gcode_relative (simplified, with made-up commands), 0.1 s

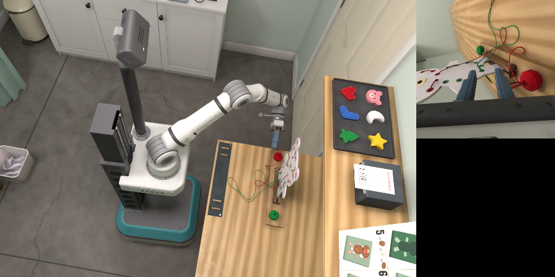R 582 153 137, -2 -92 -40, 4 40 -92, 30. Base. Camera 239 -630 1615, 1 47 -89, 99 11 7

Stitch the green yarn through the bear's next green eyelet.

G91 G1 X11.6 Y1.7 Z1.8 A-0.4 B0.5 C-0.2 S30.3
